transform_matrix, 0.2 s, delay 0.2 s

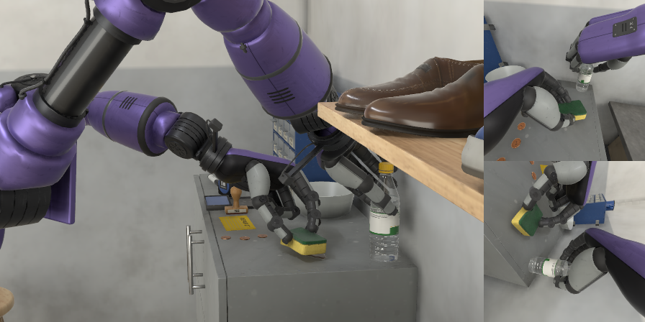R 790 -698 936, 53 -47 -71, 67 74 0, 54, tips 27 43 217, 36 124 220, 7 123 219, -22 118 213, -48 122 191. L 719 -530 862, -16 -62 -77, -94 32 -7, 41, tips 27 -45 219, 42 -109 219, 11 -114 220, -17 -71 114, -37 -69 103. Camera -622 -1435 1350, 77 61 -20, 62 -78 -1
right matrix: -0.524 0.670 0.526 0.790 0.475 0.743 -0.473 -0.698 -0.707 0.001 -0.707 0.936; gripper: 0.054; thumb: 0.027 0.043 0.217; index: 0.036 0.124 0.220; middle: 0.007 0.123 0.219; ring: -0.022 0.118 0.213; little: -0.048 0.122 0.191
left matrix: -0.290 -0.944 -0.157 0.719 -0.714 0.323 -0.621 -0.530 0.637 -0.068 -0.768 0.862; gripper: 0.041; thumb: 0.027 -0.045 0.219; index: 0.042 -0.109 0.219; middle: 0.011 -0.114 0.220; ring: -0.017 -0.071 0.114; little: -0.037 -0.069 0.103

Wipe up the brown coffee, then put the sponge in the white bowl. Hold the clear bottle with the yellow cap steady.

right matrix: -0.524 0.670 0.526 0.790 0.474 0.743 -0.473 -0.698 -0.707 0.002 -0.707 0.937; gripper: 0.039; thumb: 0.027 0.059 0.214; index: 0.036 0.112 0.217; middle: 0.007 0.118 0.218; ring: -0.022 0.119 0.213
left matrix: -0.287 -0.945 -0.158 0.725 -0.711 0.320 -0.626 -0.532 0.642 -0.067 -0.763 0.837; gripper: 0.026; thumb: 0.027 -0.049 0.218; index: 0.041 -0.109 0.220; middle: 0.011 -0.110 0.219
